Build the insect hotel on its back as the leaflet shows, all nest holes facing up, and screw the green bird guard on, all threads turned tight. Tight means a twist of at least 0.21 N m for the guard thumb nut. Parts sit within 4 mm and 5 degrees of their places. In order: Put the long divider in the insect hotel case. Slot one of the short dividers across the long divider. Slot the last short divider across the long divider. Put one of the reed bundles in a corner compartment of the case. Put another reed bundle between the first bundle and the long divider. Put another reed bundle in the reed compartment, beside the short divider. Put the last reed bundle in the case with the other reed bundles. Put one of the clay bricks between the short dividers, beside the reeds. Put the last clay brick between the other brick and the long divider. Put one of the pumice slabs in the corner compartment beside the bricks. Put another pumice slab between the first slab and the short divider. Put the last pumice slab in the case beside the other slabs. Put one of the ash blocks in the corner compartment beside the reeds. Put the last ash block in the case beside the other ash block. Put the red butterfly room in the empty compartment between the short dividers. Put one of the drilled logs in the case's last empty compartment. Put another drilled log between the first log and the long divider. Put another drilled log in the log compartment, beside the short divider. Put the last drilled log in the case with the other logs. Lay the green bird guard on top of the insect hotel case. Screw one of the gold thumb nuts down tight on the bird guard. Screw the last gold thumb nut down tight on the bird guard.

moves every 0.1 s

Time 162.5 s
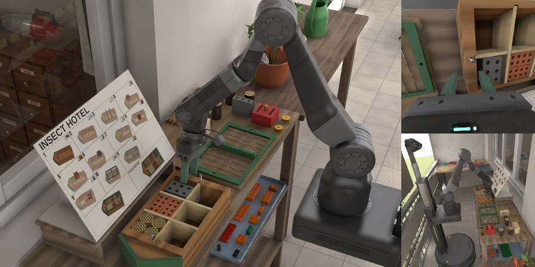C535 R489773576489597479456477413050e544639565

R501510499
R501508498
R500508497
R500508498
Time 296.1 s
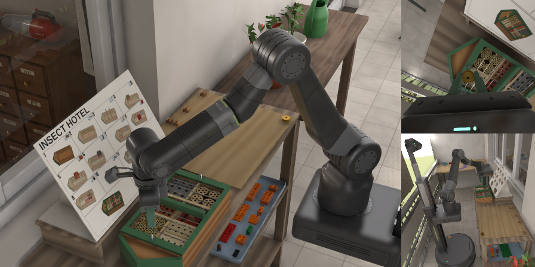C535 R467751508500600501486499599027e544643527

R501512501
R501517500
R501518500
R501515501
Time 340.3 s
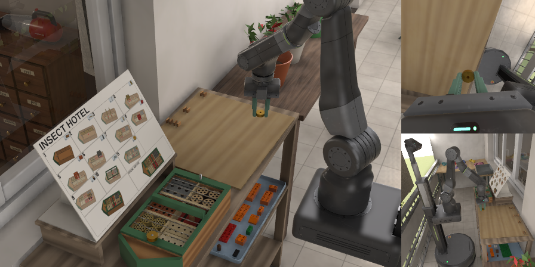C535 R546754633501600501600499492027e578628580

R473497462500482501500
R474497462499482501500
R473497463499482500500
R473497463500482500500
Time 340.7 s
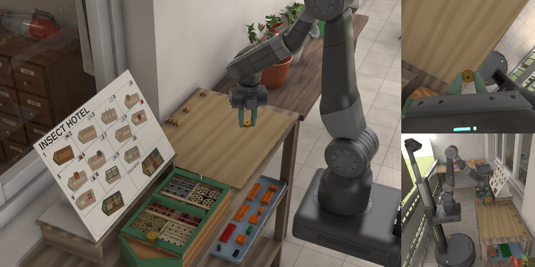C535 R534753617501600501598499520027e577626572

R473498462500482501500
R473498462499482501500
R473497463499482500500
R473497463499483500500
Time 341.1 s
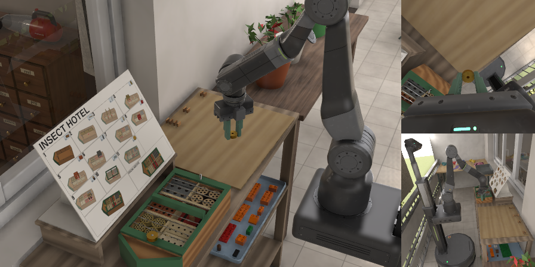C535 R522752600501600501589499546027e575626566

R473497462499483500500
R473497463499482501500
R473498463499482501500
R473498463499482500500
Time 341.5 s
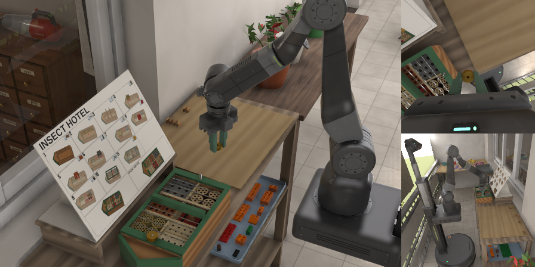C535 R510751584500600501573499568027e571627560

R473497463500482500500
R475497465500483500500
R480498472499486501500
R485498480499491501500
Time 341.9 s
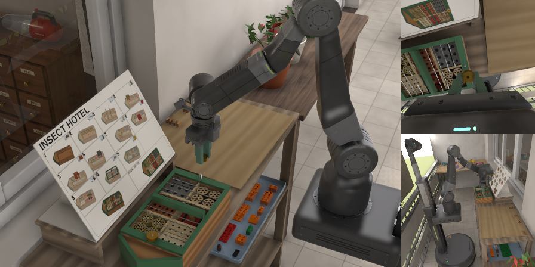C535 R500751571500600501557499582027e566628555

R493499490499495500500
R498499497
hold
hold
hold
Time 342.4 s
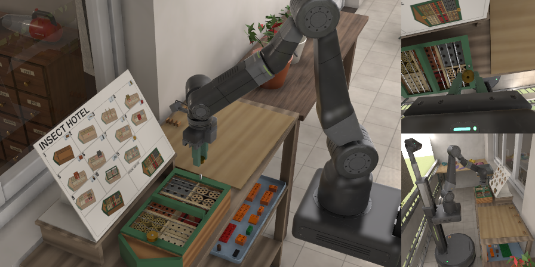C535 R498750568500600500553500585027e564629555

hold
R502500501
hold
R501499501
R501499501
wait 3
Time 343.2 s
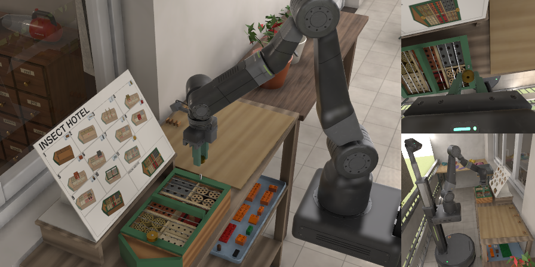C535 R499750569500600500553500585027e565629555

hold
hold
R502507500
R502514500
R501519500
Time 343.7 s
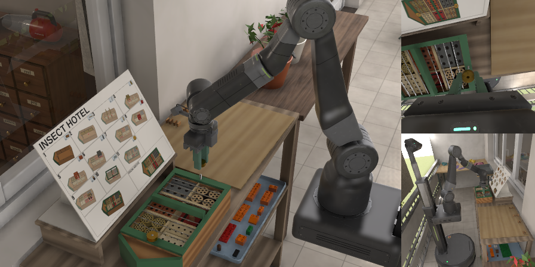C535 R499755569500600500553500585027e562629555

R501519501
R501516501
R501512500
R501508500
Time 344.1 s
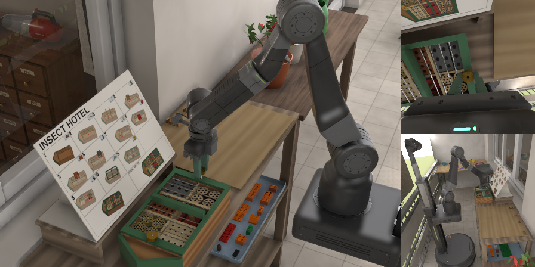C535 R499761569500600500553500585027e557632555

R501505500
R501504500
R501505500
hold
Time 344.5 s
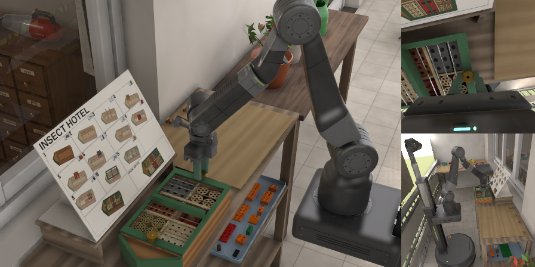C535 R499764569500600500553500585027e555633555

hold
hold
R501501500
R501503500
R501504500
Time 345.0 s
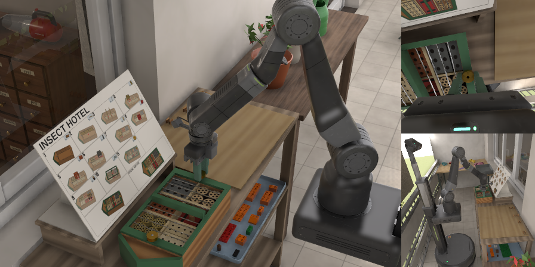C535 R499764569500600500553500585027e554633555

R501503500500504500500
R501502499500522501500
R501502499500540500500
R501502500500549500500
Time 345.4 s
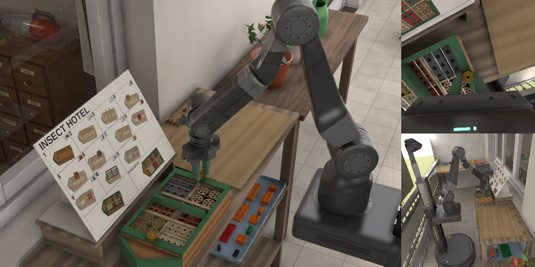C535 R499765569500600500577500564027e554633554

R501502500500552500500
R501502500500552500500
R502502500500551500500
R502502500500551500500
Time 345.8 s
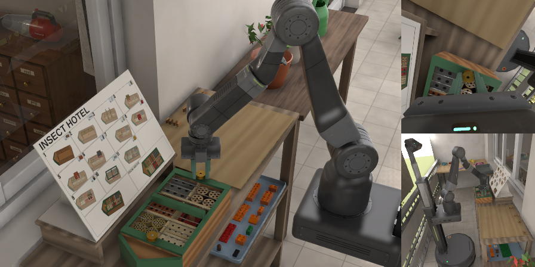C535 R499765569500600500600500502027e554633554

R502502500500552500500
R503502500500552500500
R503502500500552500500
R503501500500551500500
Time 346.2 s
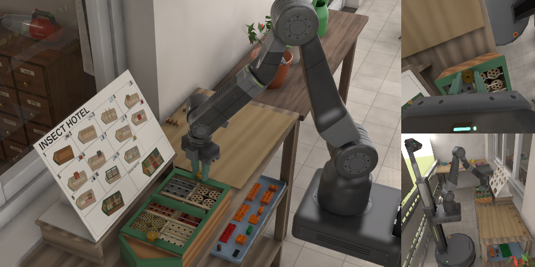C535 R498765569500600500565500424027e553633554

R503501500500551500500
R504501499500552500500
R504501499500552500500
R504501499499552500500
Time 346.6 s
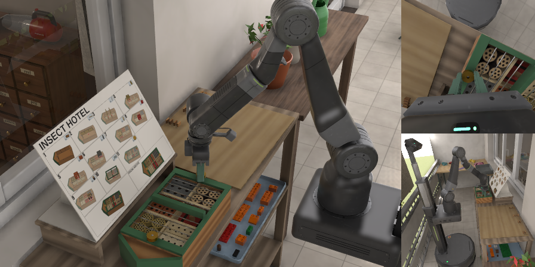C535 R498765569500600501493501400027e554633554

R503501499499552499500
R503501499499551499500
R503501498499551500500
R503501498499552500500
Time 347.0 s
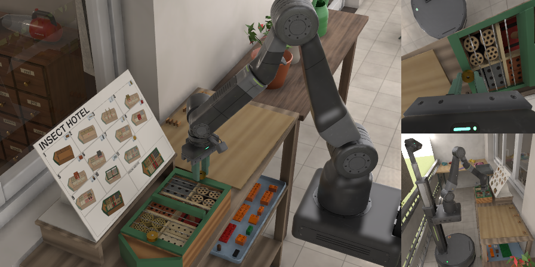C535 R498765570500600501425500434027e554633555

R503501498499552500500
R502501498499551500500
R502501497499551500500
R502501497499552500500
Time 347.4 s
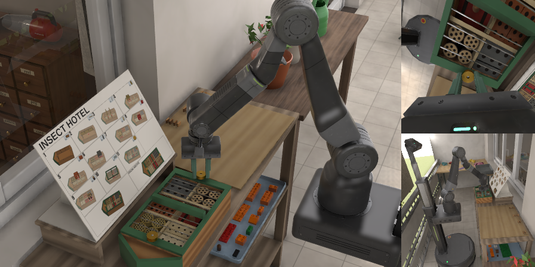C535 R499765570500600500400500505027e553633555

R501501497499552501500
R501501497500552501500
R501501498500552500500
R501501498500551501500
